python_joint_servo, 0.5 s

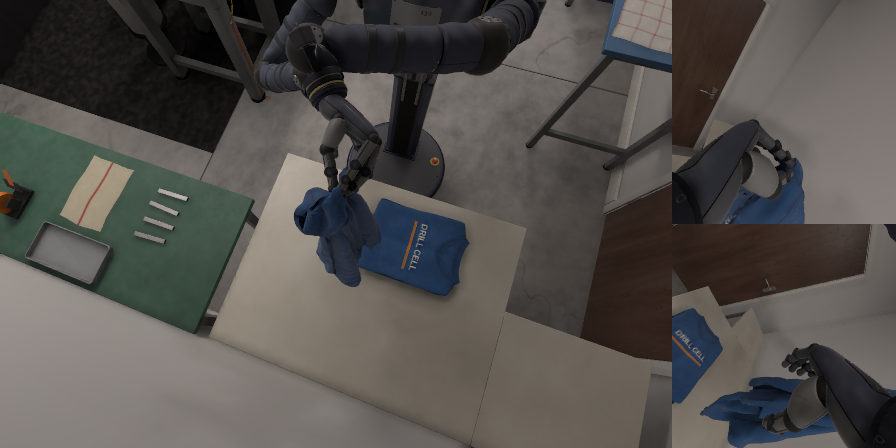R joints 39 30 -29 131 58 -73 -37, 476 -42 1302, 64 20 -74, -4 97 23, 75, tips 15 1 125, 21 92 126, 4 92 125, -12 93 122, -27 94 107. L joints 124 -7 -94 51 41 -106 159, 683 31 1661, 96 7 -27, 8 -100 1, 0, tips 13 -34 122, 22 -47 124, 9 -50 127, -13 -48 122, -27 -49 109. Torso joints 930. Base. Camera 862 130 2196, -22 -16 -96, -35 93 -8
right.servo_j([0.684, 0.531, -0.510, 2.291, 1.011, -1.276, -0.648])
right.gripper.move(0.075)
right.move_thumb(0.015, 0.001, 0.125)
right.move_index(0.021, 0.092, 0.126)
right.move_middle(0.004, 0.092, 0.125)
right.move_ring(-0.012, 0.093, 0.122)
right.move_little(-0.027, 0.094, 0.107)
left.servo_j([2.163, -0.127, -1.635, 0.882, 0.713, -1.849, 2.767])
left.gripper.move(0.000)
left.move_thumb(0.013, -0.034, 0.122)
left.move_index(0.022, -0.047, 0.124)
left.move_middle(0.009, -0.050, 0.127)
left.move_ring(-0.013, -0.048, 0.122)
left.move_little(-0.027, -0.049, 0.109)
torso.move(0.930)
base.move(0.000, 0.000, 0.000)

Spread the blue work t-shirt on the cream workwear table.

right.servo_j([0.739, 0.410, -0.742, 2.291, 0.670, -1.229, -0.768])
right.gripper.move(0.076)
left.servo_j([2.153, -0.126, -1.637, 0.864, 0.694, -1.837, 2.761])
left.move_thumb(0.019, -0.062, 0.110)
left.move_index(0.018, -0.029, 0.115)
left.move_middle(0.005, -0.037, 0.120)
left.move_ring(-0.012, -0.047, 0.122)
left.move_little(-0.028, -0.050, 0.109)
